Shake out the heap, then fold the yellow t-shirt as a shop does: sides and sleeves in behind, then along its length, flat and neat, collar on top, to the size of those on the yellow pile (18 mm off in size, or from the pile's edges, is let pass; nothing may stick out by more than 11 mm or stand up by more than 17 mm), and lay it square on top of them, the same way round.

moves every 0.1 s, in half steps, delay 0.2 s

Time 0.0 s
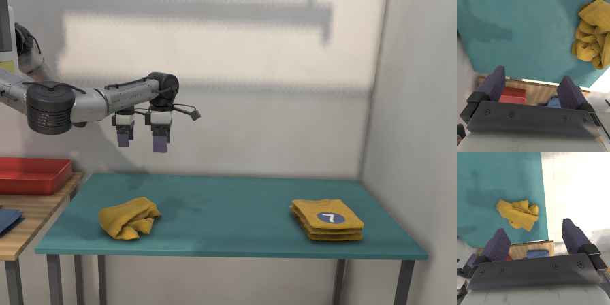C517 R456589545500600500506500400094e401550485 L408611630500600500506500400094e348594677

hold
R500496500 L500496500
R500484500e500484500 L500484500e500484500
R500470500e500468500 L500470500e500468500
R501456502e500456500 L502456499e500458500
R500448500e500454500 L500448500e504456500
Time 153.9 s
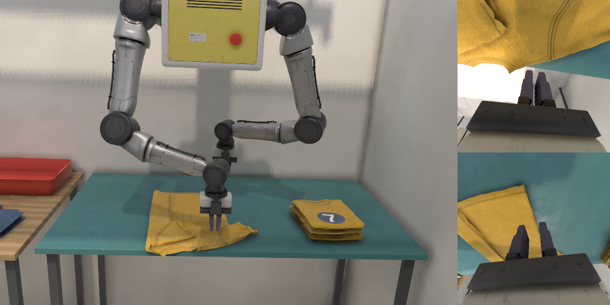C517 R504641636500600500600500506022e578580605 L499651540500600500600500506008e423580558

hold
hold
hold
hold
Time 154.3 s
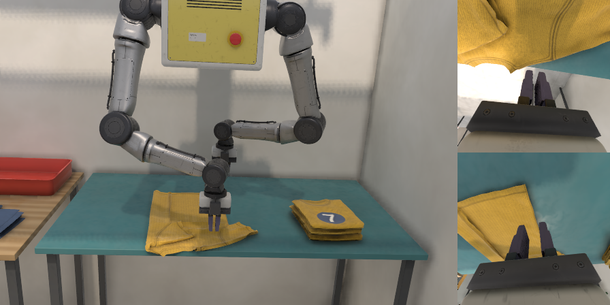C517 R503641636500600500600500506022e577580605 L498651540500600500600500506008e422580558

hold
hold
R533500492500496500525 L484492517500498500539
R568500484500490500500 L468484532
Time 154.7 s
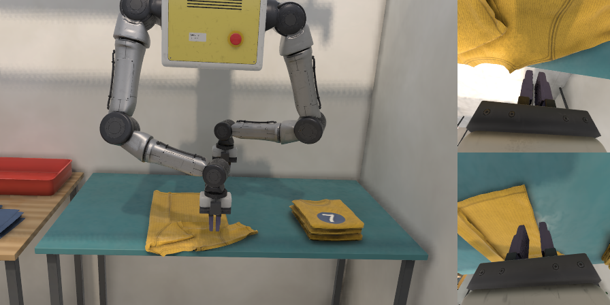C517 R503641636500600500600500506022e577580605 L498651540500600500600500506008e422580558

R586500480500488500500 L460482538500498500500
R583500482500488500500 L462482537500498500500
R581500479500488500500 L460482538
R580500481500488500500 L460484538500498500500e455496523
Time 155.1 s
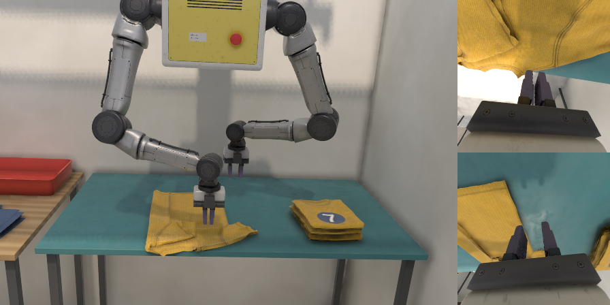C517 R520641632500600500599500515043e592574602 L489647549500600499600500507008e413579561

R582502480499488498500 L461484540500496500500e456496524
R578500478500488500500 L464484541e458494523
R553500460500486500500 L471488553503498501500e467498527
R528500443500484500500 L481492565e476500533
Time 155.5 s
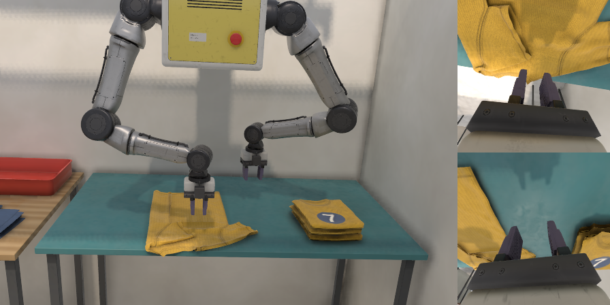C517 R537641627500600500597500523047e606565600 L482643557500600499600500509040e404578566

R514502435500484500500 L484496573500498500500e481502538
R512500436500484500500 L485496575e484502538
R514500435499482498500 L486496577500498500500e485502540
R511500434500482500500 L488496576e487502541
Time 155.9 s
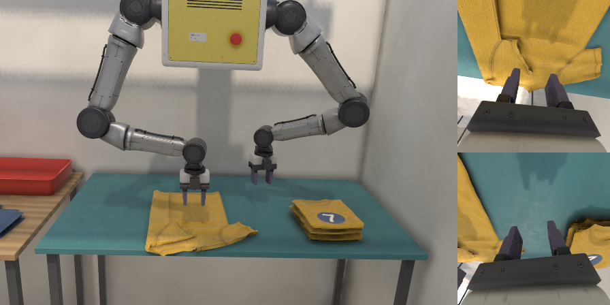C517 R540641614500600500594500535047e612561594 L478642573500600500599500511047e399578573

R511500434500484500500 L487496574500498500500e487500541
R513500433500484500500 L487496574e487500541
R514500435500482500500 L485496575500498500500e489498540
R512500436500482500500 L489496575e493500539
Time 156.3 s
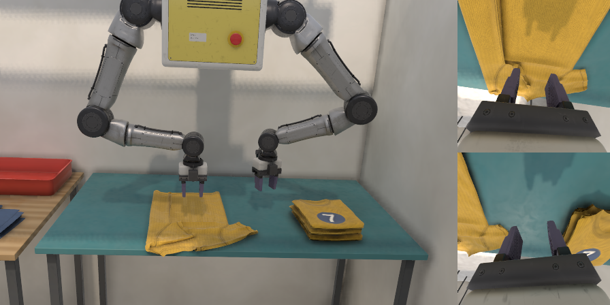C517 R543641599500600500588500547047e614558589 L475641589500600500599500512047e396578582

R501502441500486500500 L512500577500498500500e514506543
R488506446500488500500 L535504580e538514547
R483508449500488500500 L548504583e551516549
R481508450500490500500 L549504580e554516549
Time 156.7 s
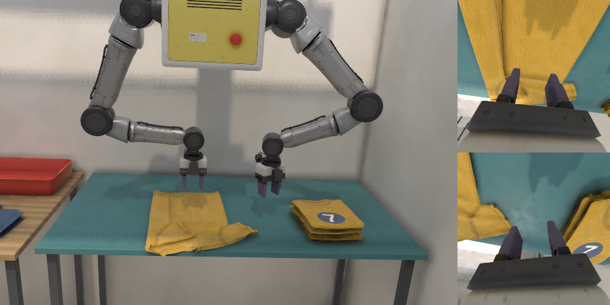C517 R542641587500600500583500556047e615556584 L479641605500600500599500513047e398580591

R482506448500490500500 L548504578e554512549
R481506450500488500500 L548504578e555508551
R483508449499488498500 L548504583e556506553
R482508452500490500500 L547504581e556502550
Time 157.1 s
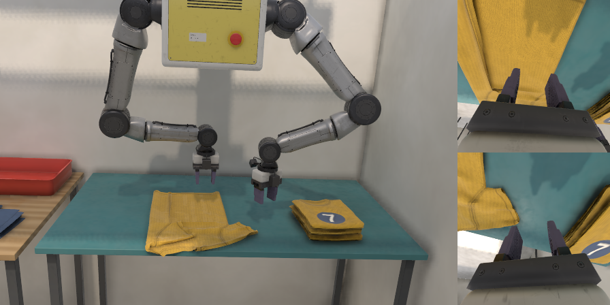C517 R539643576500600500578500563047e612559579 L489642622500600500599500513047e410582602

R483506449500490500500 L547504581e556500550
R484506451500490500500 L546504575e555496548
R489504471500492500500 L529502548
hold
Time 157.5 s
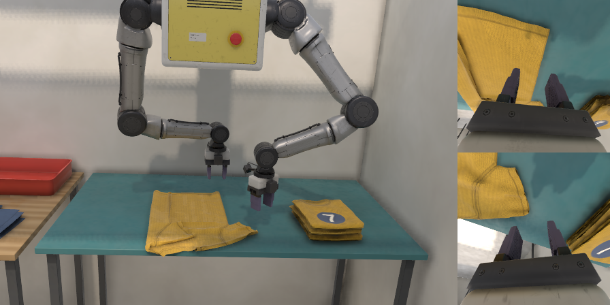C517 R535644567500600500573499568047e608561575 L499643639500600499599500513047e422582612

hold
hold
R500500500
hold
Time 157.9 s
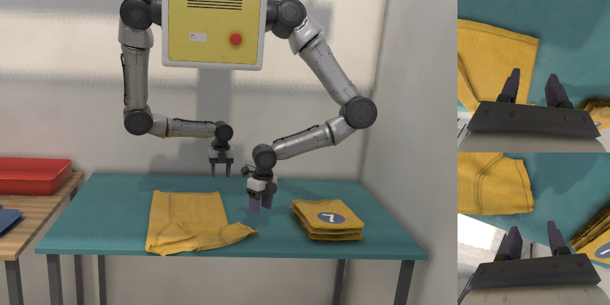C517 R535644566500600500573500569047e607561574 L499643639500600500599500513047e423582613

R497510502498500501483 L498510504501500502483
R490526506497500502500 L496528509500500504500
R484538512497500502500e481520514 L495542515500500504500
R483542510498500504500e477522516 L494544518500498504500
R483542510496500505500 L494544518500498504500
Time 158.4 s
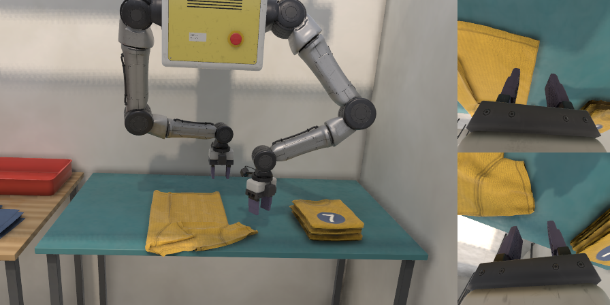C517 R533649567499600499573502569046e605563575 L499648641498600500599502513044e425582614

R484540508 L496544517500500504500
R483540510497502502500 L495544515499500506500
R483542510496502505500 L493544516499498506500
R487536510 L494538513
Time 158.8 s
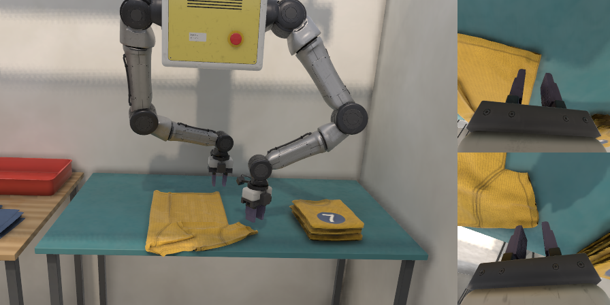C517 R530657569497600497573504569030e600568578 L498657644495600500599505514030e430582616

R496526505 L499526506
R497516499 L500516500
R501514497 L499516498
R500516500 L500516500
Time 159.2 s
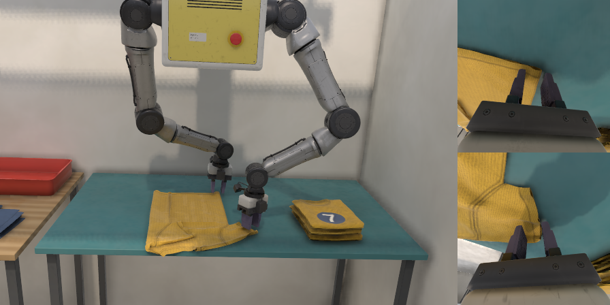C517 R528664570495600495573507568030e596570578 L497664646493600499599507515030e434582616

R500516500 L500516500
R500512500 L502510499
L500504500
L500502500
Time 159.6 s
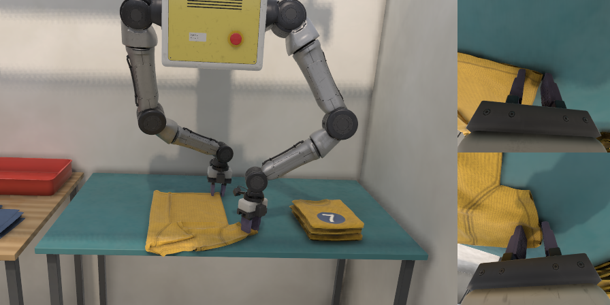C517 R528667570495600495573507568030e595571578 L497667646493600499599507515030e435582616

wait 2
R500502500500500500490 L500502500500500500470
R500502500500500500490
R500502500498500501490 L500504500
hold
R499502498500500500490
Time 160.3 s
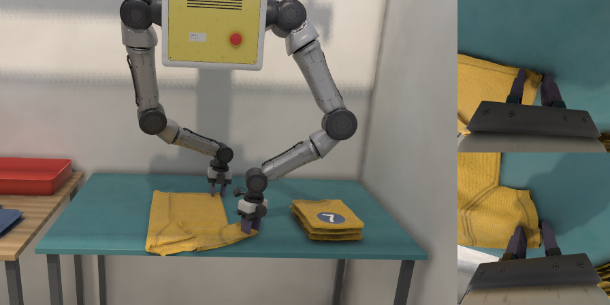C517 R528667571495600495573507568023e595571579 L497667646493600499599507515017e436581616

R499502498500498500490
R499502498500500500490
R500502500500500500490
R502502499500500500492
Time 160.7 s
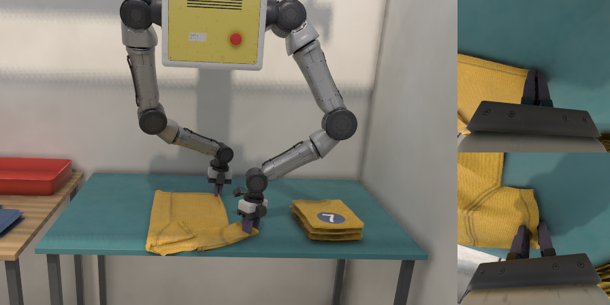C517 R527667570494600495573508568011e595571579 L497667646493600499599507515002e436581616

R503502501500500500495
R503502501500500500495
R503502501501500497495 L499504498
hold
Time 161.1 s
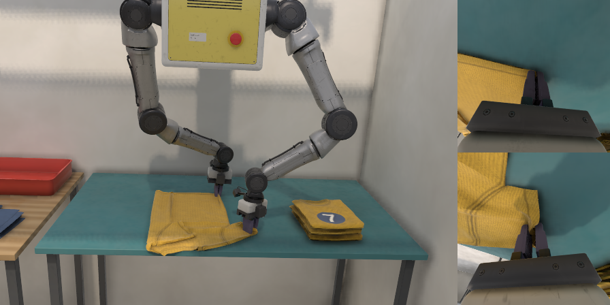C517 R528667570494600495573508568004e595571579 L497667646493600499599507515002e436581616

R500502500500500500500
hold
hold
hold
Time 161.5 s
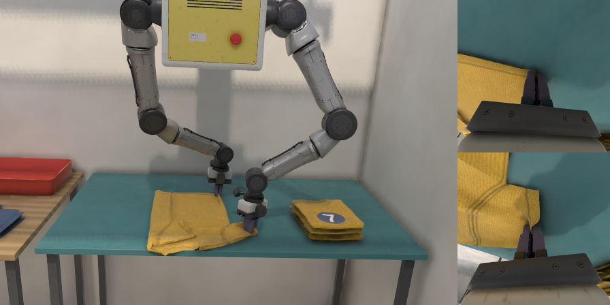C517 R528667570495600495573508568004e595571579 L497667646493600499599507515002e436582616

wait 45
Re499504514
Re499508533
Re498508543
Re495508545
Re493508546
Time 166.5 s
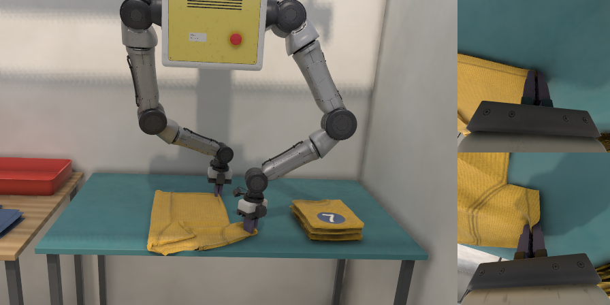C517 R528667570494600495573508568004e595572584 L497667646493600499599507515002e436582616

R500494500502502499500e498506534 L499502498
R500480500503506498500 L497498499500500496500
R496468498502508496500 L496492498500500493500
R492462498501510497500 L494490499500500493500
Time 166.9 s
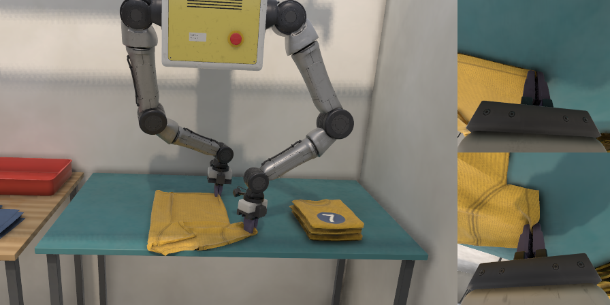C517 R528665570495600496574506567004e595573590 L497667646494600499599506514002e435582616

R487464498502512499500 L494490499501500494500
R485464498502514499500 L493490500501500494500
R479466496501514497500 L493488497502500492500e472498501
R475466497501514497500 L490490499502500492500
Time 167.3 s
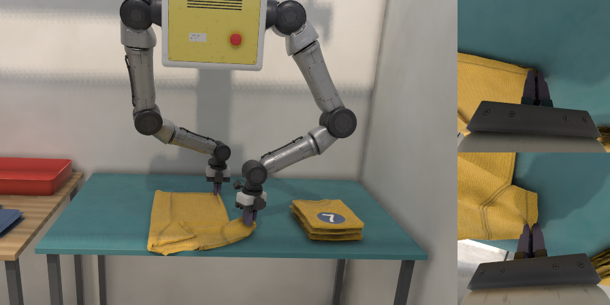C517 R525657570496600497580505560004e597572587 L496665646499600500599501514002e430582615

R472468496503516498500 L488490500500500493500
R471468494503518498500 L489490497500500493500
R467470492501518497500e482508485 L487490498500500493500
R462472495502518499500 L485492498500502493500
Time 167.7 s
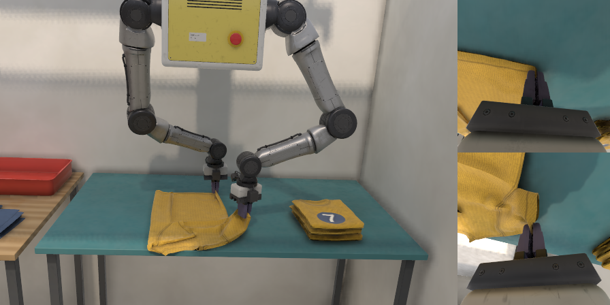C517 R521651569498600499585503552004e595572583 L494662646503600501599496514002e424582614

R460474496502518499500 L484492500500502493500
R460476492501520497500 L486492497500500493500
R457480491501520497500 L483494496503500493500
R454480493501520497500 L482494497503500493500
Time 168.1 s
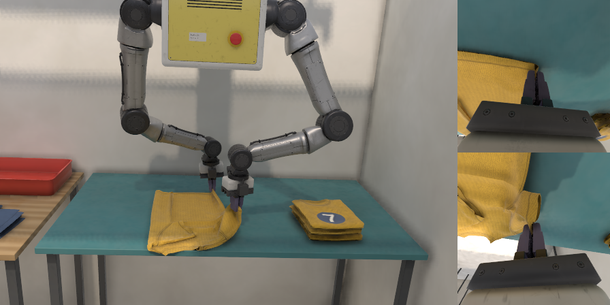C517 R513645568499600500591501540004e589574579 L491661645509600501599491514002e418582613

R454484493501522497500 L479494496500500493500
R453486492502522499500e459512478 L482494497500500493500
R451488493502522499500 L482496497500500493500
R451490493501522497500 L482498497500500493500
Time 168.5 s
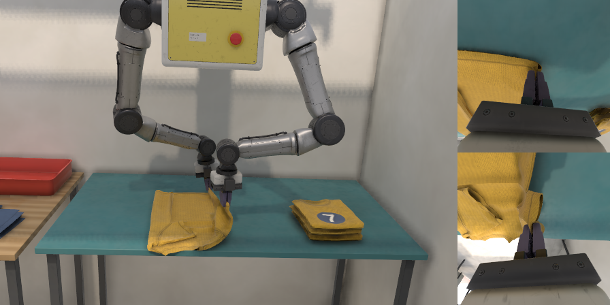C517 R502641566501600500597499524004e581577573 L487659644514599502598486514002e412581611

R451494493501522497500 L480498498500500493500
R451498493501522497500 L480498498502500492500
R451500493501522497500 L480500498502500492500
R450502491499522498500 L482500497501500494500
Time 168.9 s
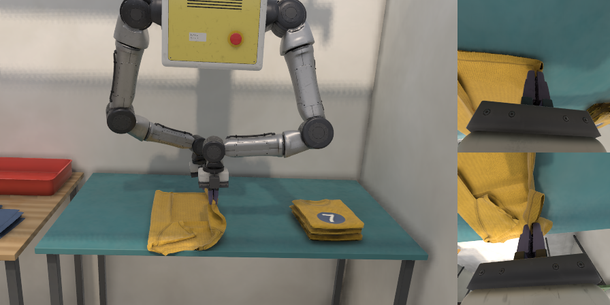C517 R491640564503600501600497508004e570578568 L483658644519598503597480513002e407580609

R451506493499522498500e448506485 L482502497501500494500
R454508493502522499500e450504488 L482502497500502493500
R455510495502520499500 L480502498500502493500
R455512492499520498500 L482502497500500493500
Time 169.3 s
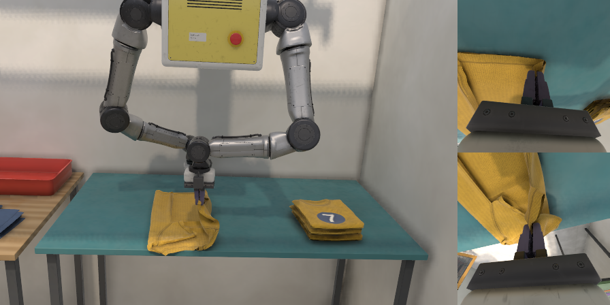C517 R481641563504600500600496491004e559579564 L479659643524597503596476513002e402579608

R459516495499520498500 L485506498502500492500
R461518493499520498500 L485506498502500492500
R464522494499518498500 L485506498500500493500
R466524495499518498500 L486506499500500493500
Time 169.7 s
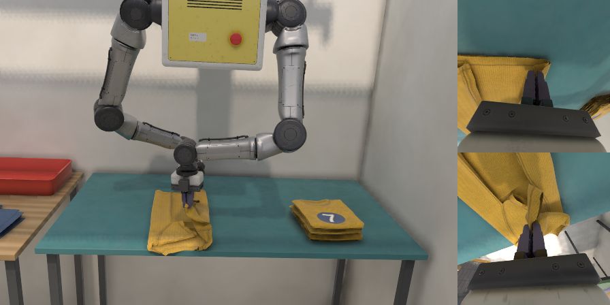C517 R473643562506600499598494479004e549579561 L475659643528596504595471512002e398578606

R469526495499518498500 L488508500501500494500
R471526494499516498500 L490508499501500494500
R475528494501514497500 L490508499500500493500
R479530496501514497500 L490508499502500492500
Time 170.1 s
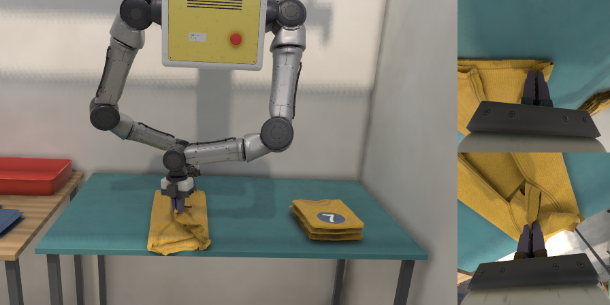C517 R465649560507600497593492465004e540578560 L473661643533594505593466512002e395577606

R483532499499514498500 L493510500502500492500
R487534498497514499500e471500513 L494510499500500493500
R490536499499512498500e473502514 L497510499500500493500
R493534500499510498500e475502517 L498510501500500493500
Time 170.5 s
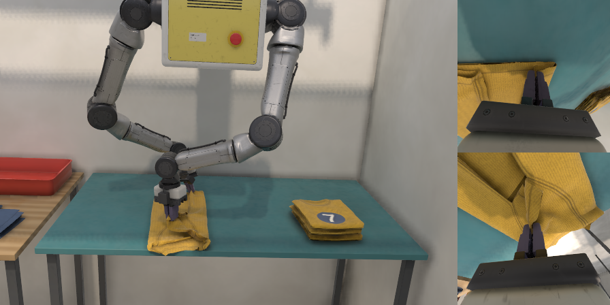C517 R462656559509600496589491456004e533577561 L471663642538592505591461512002e394576605

R497526499499508498500e483504518 L497508499501500494500
R498512501
R500504500
hold
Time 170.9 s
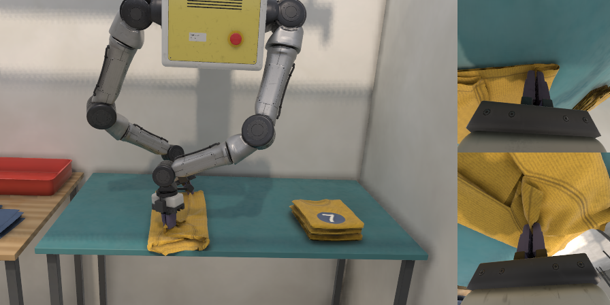C517 R460662560509599495586489451004e529578564 L470665643542591506590458512002e393576605

hold
hold
R500498500500500500518 L499498498500502500519
R500496500 L499496498
L500498500500500500500
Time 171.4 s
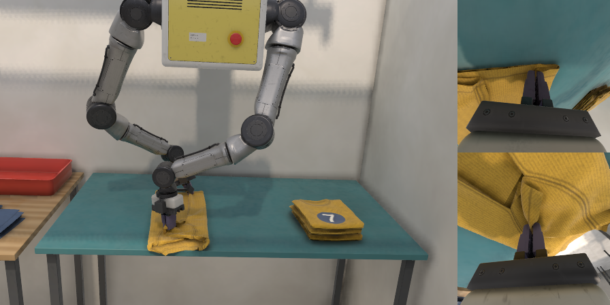C517 R461662559509599495586489451004e529578564 L470664642542591506590458511002e393576605

L500500500
hold
hold
hold
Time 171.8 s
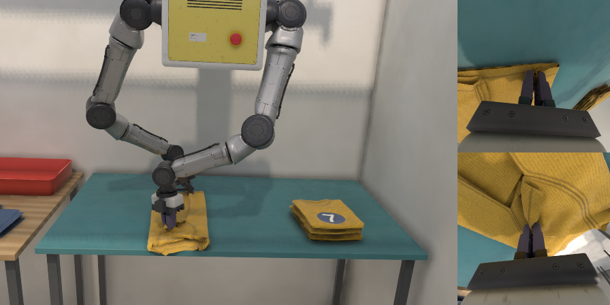C517 R461661559509599495586489451004e529578564 L470664642542591506590458511021e393576605

hold
hold
hold
hold
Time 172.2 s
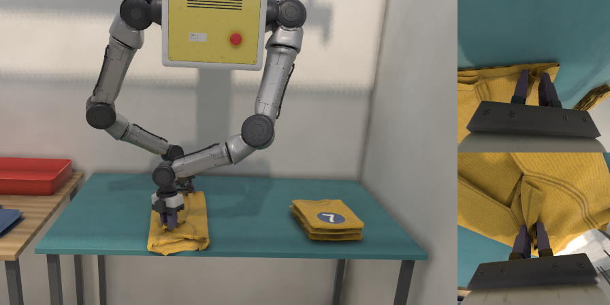C517 R461661559509599495586489451022e529578564 L470664642542591506590458511021e393576605

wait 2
R495498503501500502500 L493496500
R491494505502500503500 L488494500
R487492506503500505500 L483492499
R489494505 L486494499
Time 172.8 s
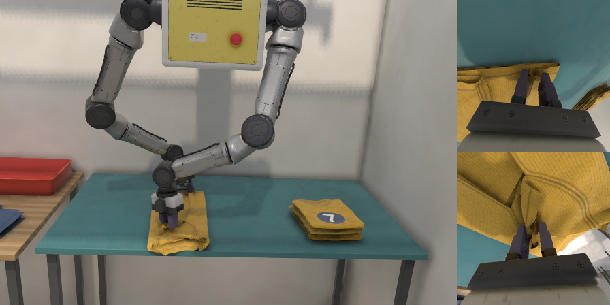C517 R460661560508600496587491451022e529578564 L469663642542591506590458511021e391575605

R490494506502500503500 L487494498
R490492506501500506500 L486492499e484492505
R490492506501500506500 L486492499
R490492504502498503500 L486492497499500503500
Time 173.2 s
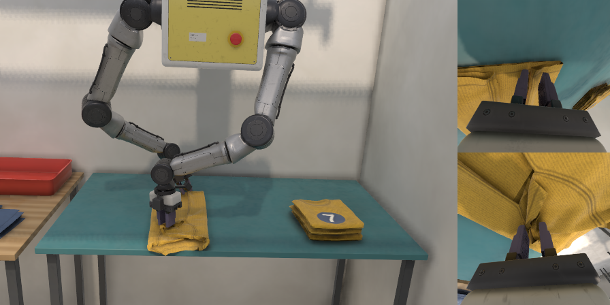C517 R457659561504600497587495451022e529578564 L465662642542591506590458511021e388574605

R499484498502494503500 L487480487498500513500
R511474491502490503500 L486468478496500524500
R520470487501488502500 L490462473494500529500
R520468487501488502500 L490460473495500531500
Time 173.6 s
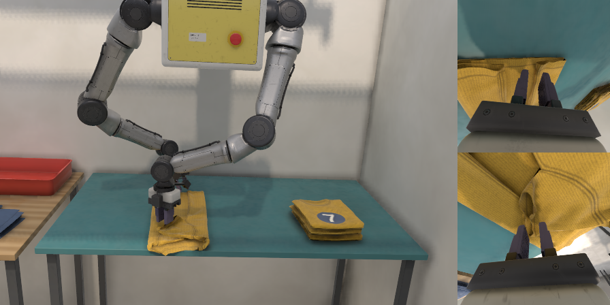C517 R457656561502600499589498454022e532578563 L463658639534594504593466512021e386573603

R516468488502488503500 L488460472497500533500
R519472486502486503500 L488462472495500531500
R537480480501480502500e545504501 L492474465496500521500
R553490472500472500500e554504504 L496488458497500511500
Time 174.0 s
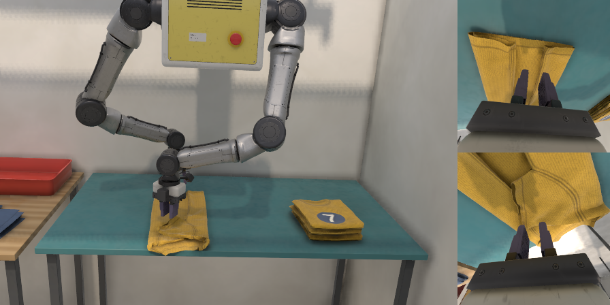C517 R461649558500600500593500463022e539578560 L460649633511599501599488513021e386573601

R560494468500468500500e559504504 L496494451500500507500
R560494468500468500500e558502502 L496494451500500507500
R561496470500468500500e557500505 L494494452499500506500
R561496470500468500500 L495496454499500506500
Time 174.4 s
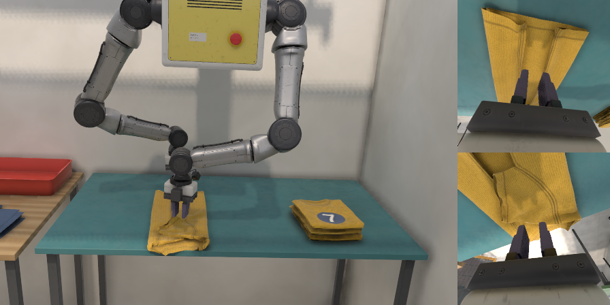C517 R475647551500600500599500487022e551579561 L459647623504600500599496513021e385573597

R560494468500468500500 L497496453499500506500
R557494470500470500500 L498494454499500506500e496498482
R537498480500482500500 L498496471e496498490
R513500494
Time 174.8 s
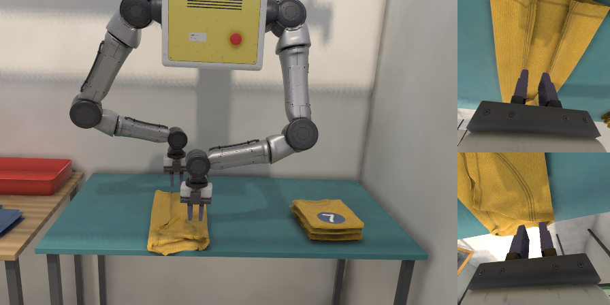C517 R487646545500600500600500509022e563578562 L458646613500600500599500513021e384573592

hold
R498500501499500498500
R500500500
hold
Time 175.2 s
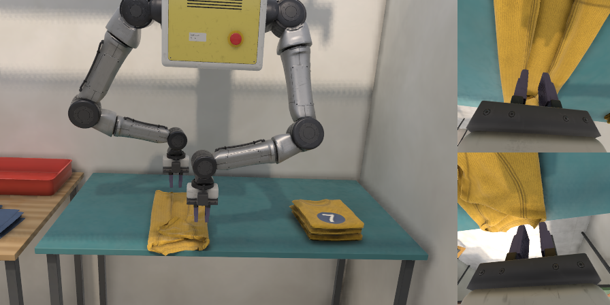C517 R487646545500600500600500510022e564578562 L458646613500600500599500513021e384573591

R502502499500500500487 L497502499500500500486
R504508495 L482510497
R506516491500498500500 L463518492
R507520489 L453524492
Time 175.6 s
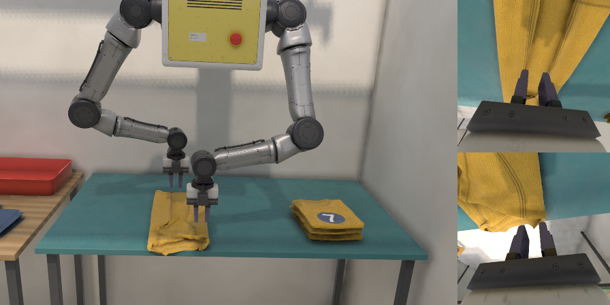C517 R488647544500600500600500510015e564578562 L456647613500600500599500513017e383572591

R508520490 L453524492
R511520491500498500500 L455524492
R510520489 L457524491
R510520489500498500500 L454524490
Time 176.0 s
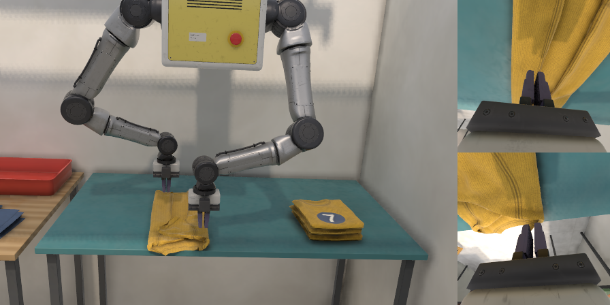C517 R490651542500600500599500511007e564578561 L446652611500600500599500513005e378569589

R508520490500498500500e497504507 L458522493e478484499
R506520494 L472520496e488492503
R502520499 L491516501e499500503
R502518499 L499516498
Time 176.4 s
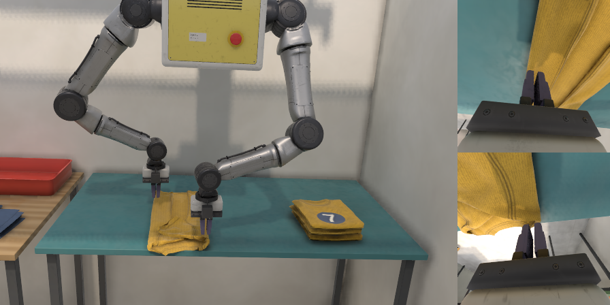C517 R491656540500600500599500512007e564578562 L439657610500600500599500513005e374566588

R502518499 L499516498
R500518500 L500516500
R500518500 L500516500
R500518500 L500516500
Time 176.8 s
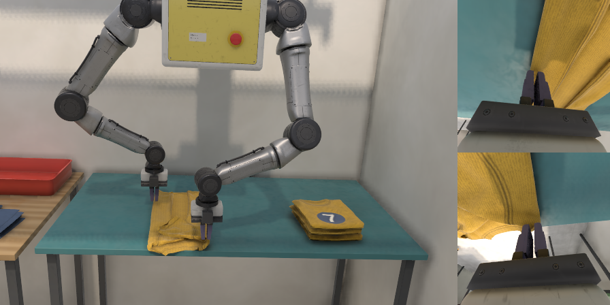C517 R491659540500600500599500512007e562578563 L439660609500600500599500513005e375567588

R500520500 L497518499
R500518500 L500516500
R503518501 L500514500
L500508500
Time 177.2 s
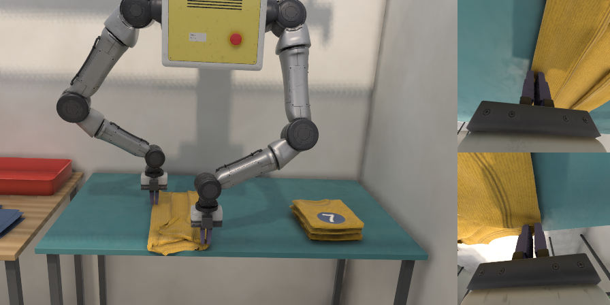C517 R492664540500600500599500512007e560579563 L439664609500600500599500513005e377568588

R500504500 L500504500
hold
hold
R500504500 L500504500
R500508500 L500508500
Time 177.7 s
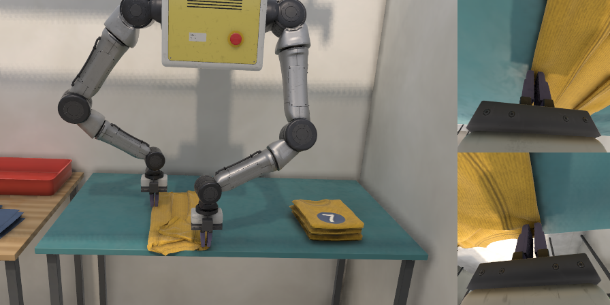C517 R492665540500600500599500512007e560579563 L439665609500600500599500513005e377569588

R500508500 L500508500
R501508502 L500508500
R501508502500498500500 L500510500
R500508500 L500510500501500502500
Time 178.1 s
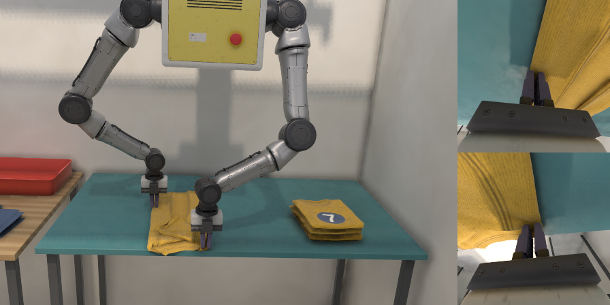C517 R492666540500600500599500512007e559579563 L439666609500600500599500513005e378569588

R500506500
hold
hold
L497506499500500500500
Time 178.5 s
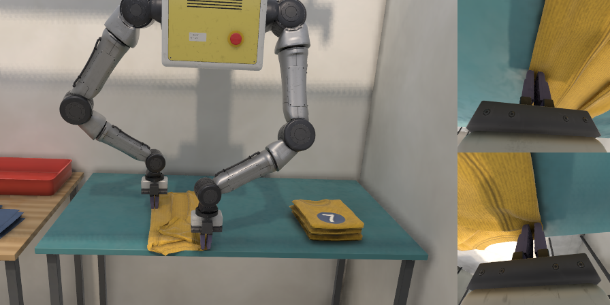C517 R492667540500600500599500513007e558579563 L439667609500600500599500513005e379570588

hold
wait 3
R501494502 L497494499
R501484502 L497484499
R500476500 L498476501
